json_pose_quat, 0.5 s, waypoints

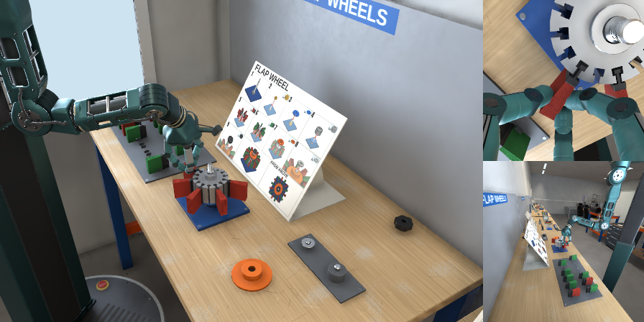R 340 187 91, 2 6 -100, -28 -96 -6, 11, tips 0 -21 152, 8 5 151, -10 6 151. Base. Camera 833 -650 765, -31 77 -56, 93 37 0
{"arm": {"position": [0.340, 0.187, 0.091], "rotation": [0.030, -0.989, 0.143, -0.008], "gripper": 0.011, "thumb": [0.000, -0.021, 0.152], "index": [0.008, 0.005, 0.151], "middle": [-0.010, 0.006, 0.151]}, "base": [0.000, 0.000, 0.000]}

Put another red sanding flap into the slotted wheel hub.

{"arm": {"position": [0.343, 0.142, 0.089], "rotation": [0.033, -0.990, -0.137, 0.003], "gripper": 0.000, "thumb": [0.000, -0.007, 0.146], "index": [0.005, -0.004, 0.148], "middle": [-0.008, -0.003, 0.148]}}
